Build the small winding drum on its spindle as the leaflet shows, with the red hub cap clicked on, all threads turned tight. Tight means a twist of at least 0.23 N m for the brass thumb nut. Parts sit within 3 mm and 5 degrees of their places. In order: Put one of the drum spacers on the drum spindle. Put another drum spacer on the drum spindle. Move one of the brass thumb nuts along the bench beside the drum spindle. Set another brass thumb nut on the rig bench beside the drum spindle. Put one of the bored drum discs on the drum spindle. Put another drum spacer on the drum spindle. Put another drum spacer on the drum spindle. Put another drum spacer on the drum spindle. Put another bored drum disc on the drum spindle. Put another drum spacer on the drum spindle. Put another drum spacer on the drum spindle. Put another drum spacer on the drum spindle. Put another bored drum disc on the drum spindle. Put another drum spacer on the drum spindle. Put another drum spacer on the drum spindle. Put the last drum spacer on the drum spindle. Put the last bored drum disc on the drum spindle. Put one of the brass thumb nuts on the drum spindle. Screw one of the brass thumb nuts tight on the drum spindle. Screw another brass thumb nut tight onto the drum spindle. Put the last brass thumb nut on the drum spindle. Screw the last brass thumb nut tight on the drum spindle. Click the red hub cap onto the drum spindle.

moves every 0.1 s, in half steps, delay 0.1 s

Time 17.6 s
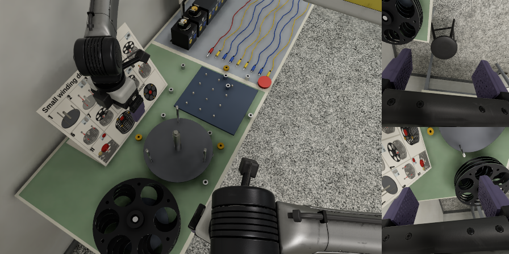C562 R455642335500600500587500451094e459582415 L514624256500600500587500451094e596585257

hold
R509502505503502497500 L513506506503502499500
R523506513509508492500 L534516517505504497500
R547510525514514488500 L563530532508506494500
R565514533519518481500 L587540544511510491500
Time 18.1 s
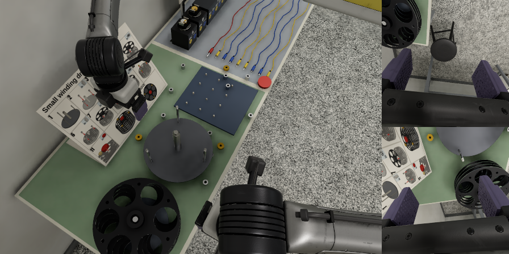C562 R458642336503600504586499448094e459583415 L518626258501600502587500450094e598586256

R579516541524522476500 L603546551514512488500
R584520545527524473500 L609548553516512488500e584532480
R590518547527526473500 L611548555516512488500e584520478
R590518547527526473500 L611548555516514488500e584522486
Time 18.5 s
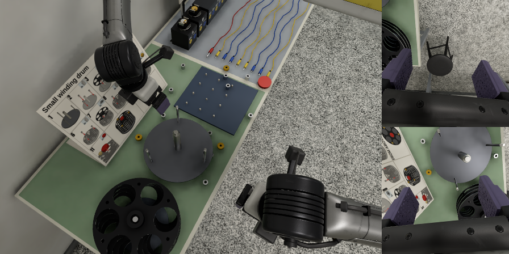C562 R474646345522596518576495435094e460585416 L539635268509599511582499443094e614595253

R590516547529526473500 L612550558517514486500e582532498
R590516547530526472500 L612550556517512486500
R586516541527526473500 L609548553516512488500
R575514536524522476500 L603544551516512488500
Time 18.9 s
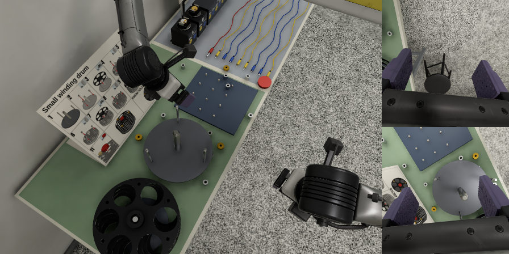C562 R493649354544585530561497421094e463589418 L562645280518596520577499436094e631601251

R558510529518518483500 L585538543514510490500
R542506521512512487500 L562526530509508492500
R521502513507506492500 L534516517
R508500502503502497500 L515506507
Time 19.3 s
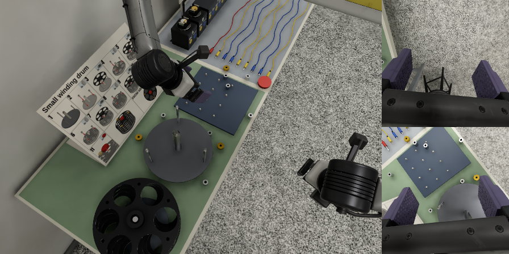C562 R504651360557575534552500414094e465591421 L578652288525593526572500430094e644606254

hold
hold
hold
R499500502 B501500498
B504500491
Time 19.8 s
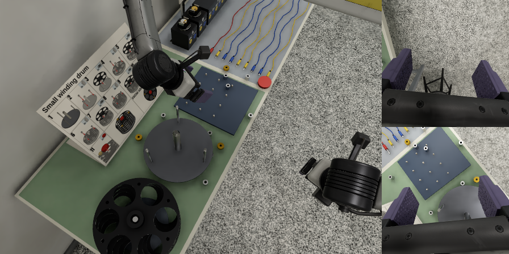C562 R505651360557574534551500414094e466592421 L579652288526593526572500430094e645606254

B508500481
B513500471
B517500462
B521501453
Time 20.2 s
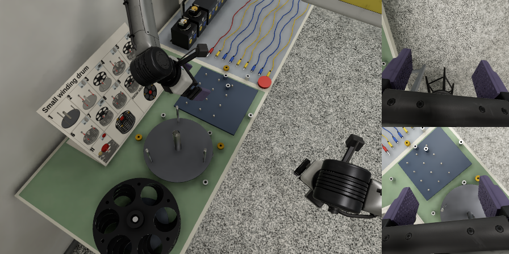C562 R503651362559574532547500412094e467592425 L574652286527593525569500427094e639606249

B525502445
B529503437
B532504431
B535506425
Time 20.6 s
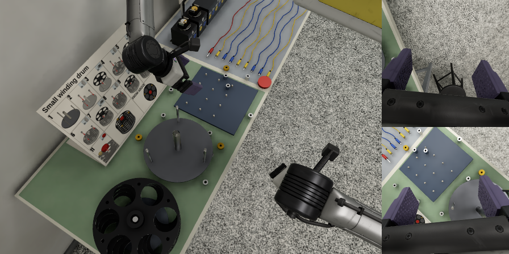C562 R499651368563574522534500406094e473592435 L557652282531593521557500418094e616606236

B537509421
B539512417
B540514414
B540517413
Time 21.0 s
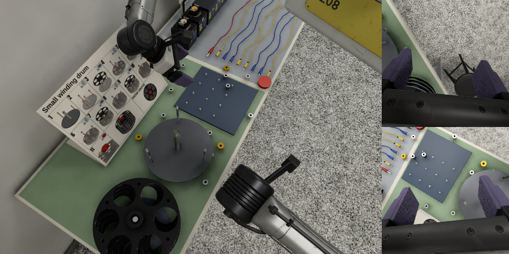C562 R496651374566574508512500401094e485591446 L534652278534593514537500407094e581606220

B538520413
B537522414
B534522417
B531524419
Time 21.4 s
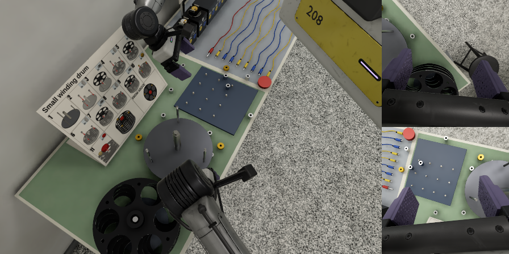C562 R498651380566574491487500401094e505591452 L512652277537593505513500401094e543606209

B528524423
L503500499501500498500 B524523429
B520522436
B517520442
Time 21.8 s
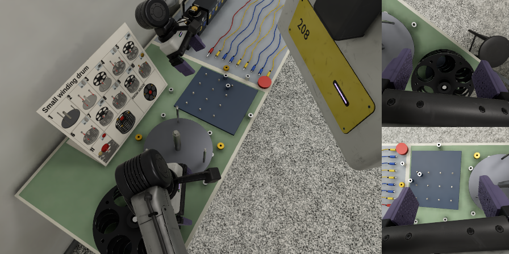C562 R504651382563574477466500406094e527592451 L494652279537593497491500400094e510606206

B514518450
L499500502 B510515459
B507512469
B505508478
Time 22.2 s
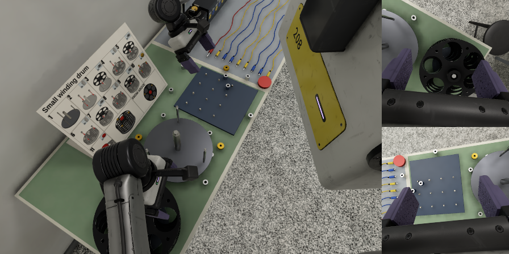C562 R510651383559575468452500412094e543592447 L485652282537593491477500403094e490606207

B503505487
hold
hold
hold
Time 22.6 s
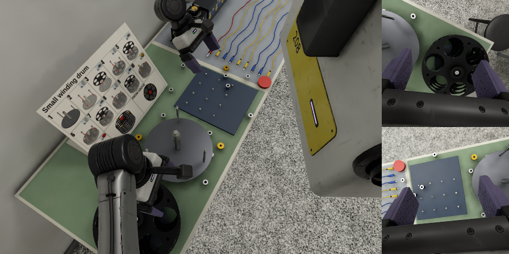C562 R512651382557574466448500414094e548592446 L483652283536593490472500404094e484606208

hold
hold
hold
R500508500e500510500 L500510500e500510500
R500524500e500524500 L500524500e500526500
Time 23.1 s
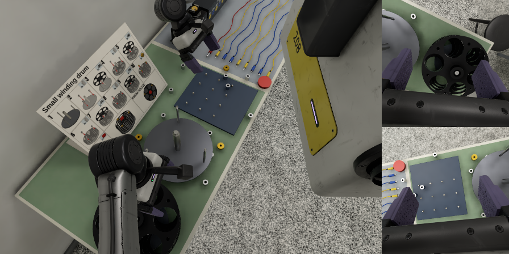C562 R512651382557574466449500414094e547592446 L483652283536593490472500404094e485606208

R500542500e500540500 L500542500e500540500
R500548500e500546500 L500548500e500546500
R500546500e500546500 L500546500e500546500
R500536500e499538502 L500536500e498540499
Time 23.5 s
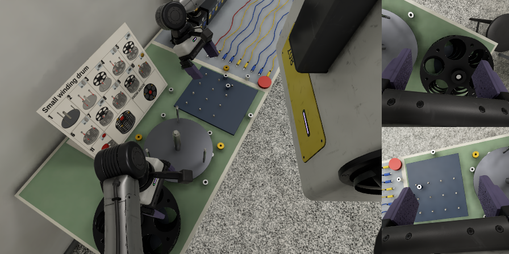C562 R512659382557574466449500414094e547599445 L483661283536593490473500404094e485613208

R500520500e499522502 L500520500e498524499
hold
hold
hold
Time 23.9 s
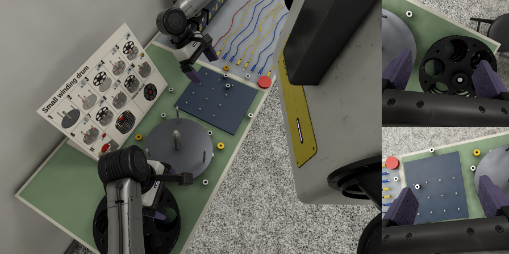C562 R512663383557574466449500414094e547604446 L483664283536593490472500404094e484618208

hold
L510514507501484498460
L521530515503464499460
L533548523503444497460
L540558527504434495500
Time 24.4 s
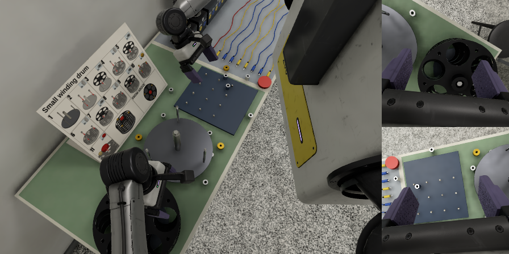C562 R512663382557574466449500414094e547604446 L485667285538592495484501401094e487621208

L542562532504426495500
L542562532504424495460
L540562531506424495460
L540564531506424495467
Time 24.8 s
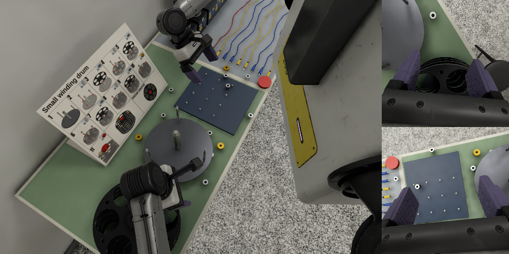C562 R512663382557574466449500414094e547604446 L492678290539591513527502404072e500631206

L540564531505424497500
L539564531503424497500
L537562530504424495500e589536503
L537562530506424495500
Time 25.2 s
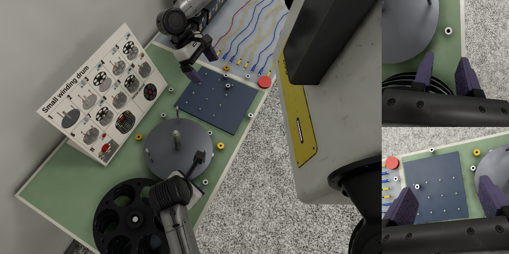C562 R512663382557574466449500414094e547604446 L501692297527589537577503436034e517640204

L535562528505426497500
L536558526503430497500
L527546521503444497500
L519532514503460499500
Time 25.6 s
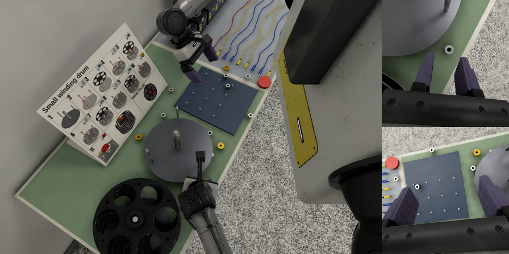C562 R512663382557574466449500414094e547604446 L508703302510587548597501477034e538647207

L506516506502480501500
hold
hold
hold
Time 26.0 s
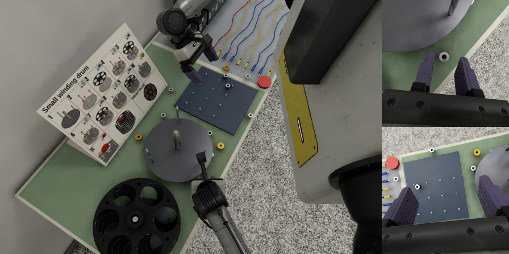C562 R512663382557574466449500414094e547604446 L511709305500586550600499502034e547649210

L502520501497500501500e495502503
L500538500
L500548500
L499544502
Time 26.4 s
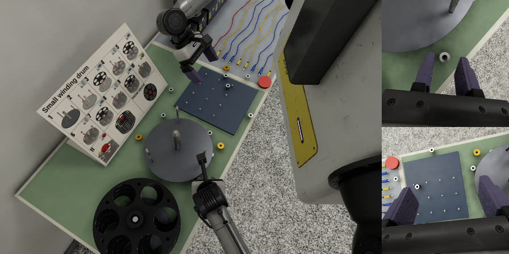C562 R512663382557574466449500414094e547604446 L511713305499587549600500501034e546650211

L502532507
L500516513
hold
hold
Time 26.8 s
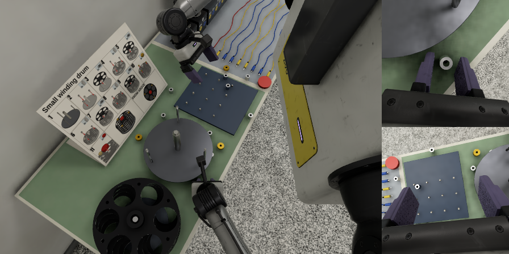C562 R512663382557574466449500414094e547604446 L511719306499587549600500501034e546651214

hold
L500500500500500500466
hold
hold
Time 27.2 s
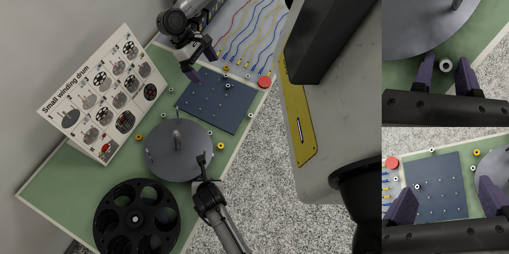C562 R512663382557574466449500414094e547604446 L511720306499587549600500501034e546651215

hold
hold
hold
hold
